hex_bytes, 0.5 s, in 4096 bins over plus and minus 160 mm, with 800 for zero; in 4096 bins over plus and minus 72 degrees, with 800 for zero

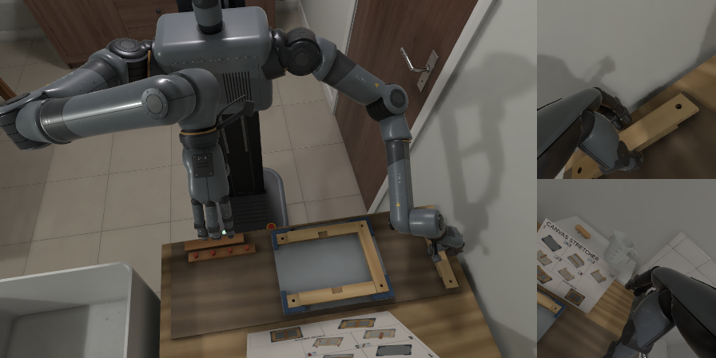R -105 575 293, 0 100 0, 10 0 -99, 96, tips 17 -13 122, 29 106 123, 6 107 125, -18 107 121. L 512 1028 350, 2 100 -7, -99 1 -13, 45, tips 17 -16 124, 26 -77 125, 6 -77 125, -15 -77 121. Base. Camera 1065, -2 85 52, 100 3 0

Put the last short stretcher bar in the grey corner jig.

8008008008008008000008008008008008008008008008008008008007F7802858800800800B028027988017F785880080082780081787B800800800800
